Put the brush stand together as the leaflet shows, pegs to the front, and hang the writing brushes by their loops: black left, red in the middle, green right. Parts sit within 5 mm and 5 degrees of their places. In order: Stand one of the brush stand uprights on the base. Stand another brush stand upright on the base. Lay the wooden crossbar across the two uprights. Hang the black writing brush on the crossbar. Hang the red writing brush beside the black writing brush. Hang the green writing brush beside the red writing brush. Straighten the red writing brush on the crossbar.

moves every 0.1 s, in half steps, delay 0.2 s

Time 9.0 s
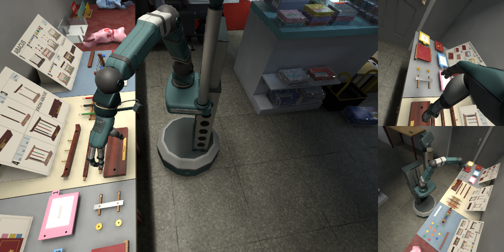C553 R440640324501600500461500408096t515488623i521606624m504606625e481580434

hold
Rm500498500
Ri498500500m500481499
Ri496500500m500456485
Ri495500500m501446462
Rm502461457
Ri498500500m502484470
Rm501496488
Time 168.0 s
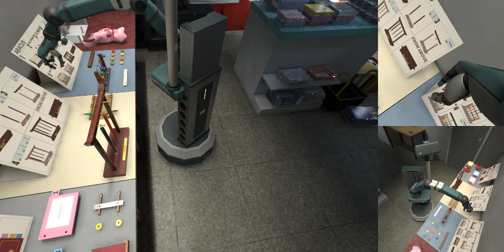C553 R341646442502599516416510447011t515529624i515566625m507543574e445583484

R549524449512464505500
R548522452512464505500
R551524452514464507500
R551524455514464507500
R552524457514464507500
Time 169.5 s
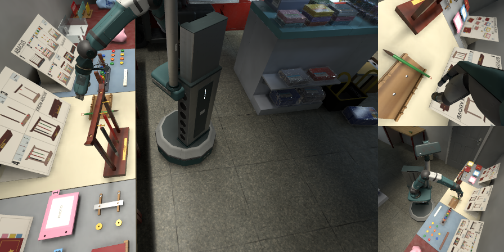C553 R378665412456585529490527404011t515529624i515566625m507543574e463576476

R555524475510466509500
R553522476509468508500
R543518480508474506500
R533514486507480505500
R518508493503490503500
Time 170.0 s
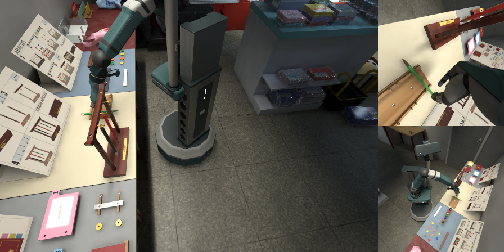C553 R390670405442579521515536408011t515529624i515566625m507543574e467574475

hold
hold
hold
R500516500
R497534500
R493550501
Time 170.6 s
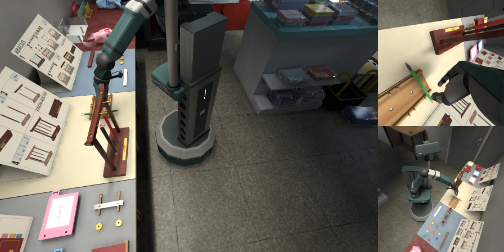C553 R392671404440578520518537409011t515529624i515566625m507543574e468574475

R490552503500502500500
R487548506
R484540506500504500500
R482532507500504500500
R485526507
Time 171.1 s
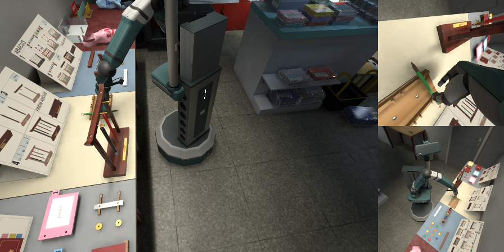C553 R390683405441578521517537409011t515529624i515566625m507543574e462578470

R491514505500502500500
R497506503
R498500501
hold
hold
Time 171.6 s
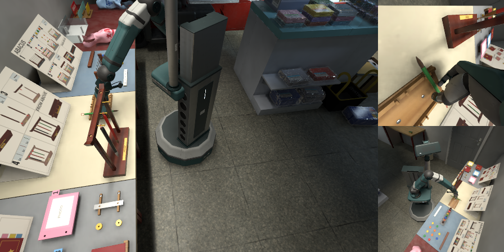C553 R387688406441578522515537408011t515529624i515566625m507543574e460580469

hold
Rt500505500i500495500
hold
Rt500505500i500495500
Rt500505500i501495500
Rt500505500i501495500
Rt500505500i501495500
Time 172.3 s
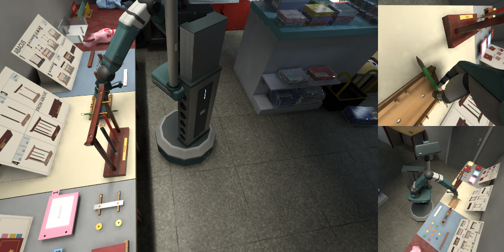C553 R387688406441578522515537408002t515535625i516560626m507543574e460580469

Rt500501499i500498499
Rt501508497i501491497m500500499
Rt502516494i503484494m500500497
Rt502520492i503481492
Rm500500497
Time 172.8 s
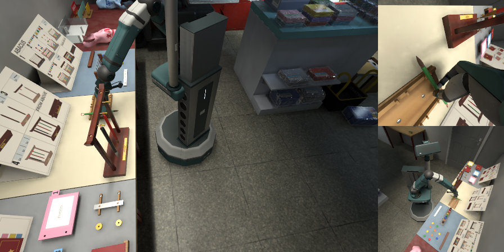C553 R387688406441578522515537408000t515537624i516556626m507543573e460580469

Ri504481492m500500497
Rm500500497
Rm500500497
hold
Rt503517494i494481491m500500498
